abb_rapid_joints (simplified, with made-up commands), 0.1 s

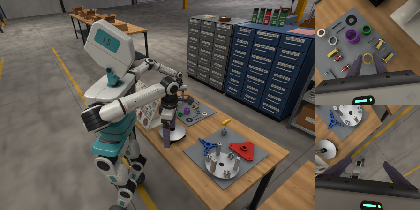R joints 139 41 -118 90 -54 98 -138, 446 -243 1185, 0 0 -100, 0 -100 0, 128. L joints 96 85 -126 68 -50 67 -106, 370 554 832, 11 -41 -91, -96 -28 1, 43. Torso joints 384. Base. Camera 583 -875 1789, -24 80 -56, 97 26 -5
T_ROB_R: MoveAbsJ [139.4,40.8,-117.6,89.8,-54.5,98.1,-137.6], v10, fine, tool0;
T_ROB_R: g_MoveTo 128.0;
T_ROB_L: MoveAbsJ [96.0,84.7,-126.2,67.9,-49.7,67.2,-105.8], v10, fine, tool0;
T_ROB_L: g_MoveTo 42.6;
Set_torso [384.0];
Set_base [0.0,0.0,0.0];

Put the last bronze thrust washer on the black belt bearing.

T_ROB_L: MoveAbsJ [101.7,90.7,-121.8,81.1,-60.1,69.5,-92.2], v600, fine, tool0;
T_ROB_L: g_MoveTo 32.2;
Set_base [0.0,-0.1,0.0];
